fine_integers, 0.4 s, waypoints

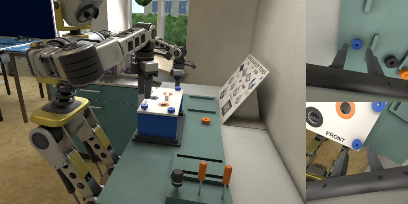R 364 -116 212, 0 0 -100, 67 -74 0, 40. L 420 407 63, 0 0 -100, 4 -100 0, 40. Base. Camera 567 -849 496, -21 90 -39, 97 24 2
36368,-11572,21184,-29325,-11250,-33,3995,42020,40689,6326,31410,586,18,4002,0,0,0

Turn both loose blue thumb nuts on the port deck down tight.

36328,-11559,21210,-29358,-11136,-102,3995,42020,40689,3126,31388,370,38,4002,-31,0,-2
